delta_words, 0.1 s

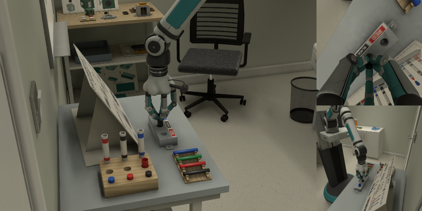R -12 638 1229, 0 100 0, -100 0 -2, 15, tips 0 -14 147, 13 -4 147, 9 13 147, -10 13 147, -15 -5 146. Base. Camera 714, -1 44 90, 100 3 0

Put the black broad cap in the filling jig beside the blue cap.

R left 1 down 13 tipaway 0 close 15t500509495i487504493m491490493r511490493l511503494 B500500500
